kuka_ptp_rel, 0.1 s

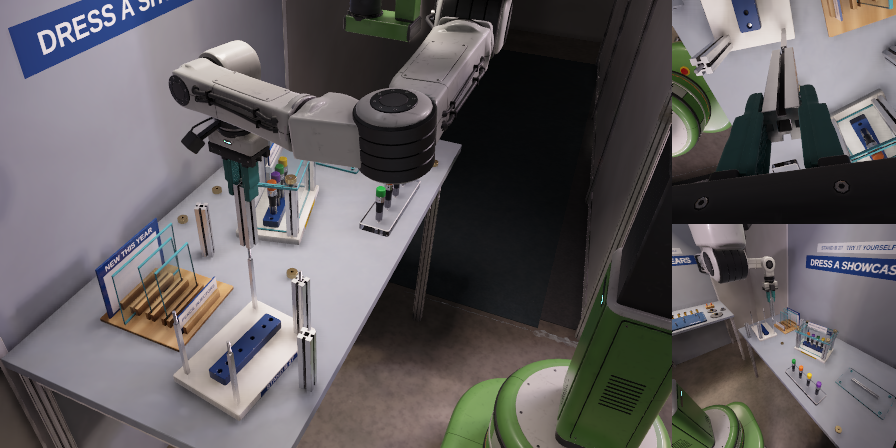R joints -96 86 94 112 -85 -87 82, 637 257 319, 0 0 -100, 99 -14 0, 26. Torso joints 569. Base. Camera 134 971 906, 32 -72 -61, -91 -42 1

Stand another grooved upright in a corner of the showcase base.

PTP_REL {A1 0.06, A2 -0.02, A3 0.24, A4 0.10, A5 0.58, A6 0.10, A7 -0.20}
GRIP(0.0)
